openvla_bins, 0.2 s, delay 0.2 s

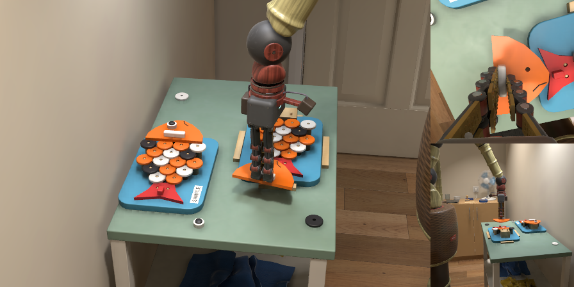R 99 52 1401, 1 84 54, 37 -50 78, 11. Base. Camera 1669, -2 -84 -55

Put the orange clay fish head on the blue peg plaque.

137 102 151 128 121 124 1 128 128 128
